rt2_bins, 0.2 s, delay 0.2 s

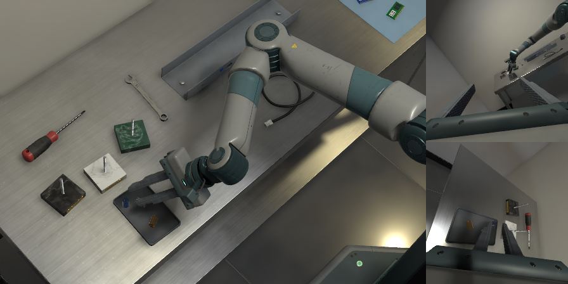R 527 -635 70, 47 -53 -71, -4 -81 58, 30. L 604 48 296, 0 -100 -8, -92 3 -39, 128. Camera 1059 -104 1551, -44 -30 -85, -71 70 12

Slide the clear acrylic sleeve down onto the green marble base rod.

0 125 132 128 102 176 169 172 128 128 128 128 128 128 0
